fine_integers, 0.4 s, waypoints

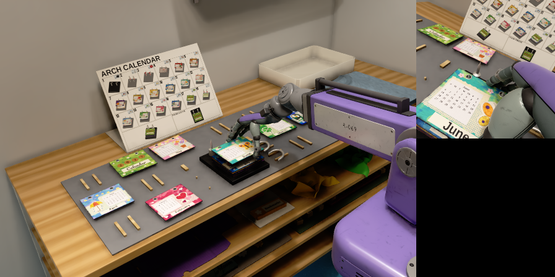R 637 -23 81, 3 38 -93, 100 5 5, 93, tips 15 -10 121, 21 102 119, 4 109 122, -12 110 117, -28 98 100. Base. Camera -208 730 785, 69 -51 -51, -62 -78 -6
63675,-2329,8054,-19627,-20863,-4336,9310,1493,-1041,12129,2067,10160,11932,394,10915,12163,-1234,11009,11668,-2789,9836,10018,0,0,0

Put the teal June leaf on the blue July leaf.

63655,-2304,5824,-19630,-20859,-4329,8544,1385,-744,12157,2019,10197,11955,492,10175,12317,-1245,10989,11675,-2796,9840,10035,-5,-19,0
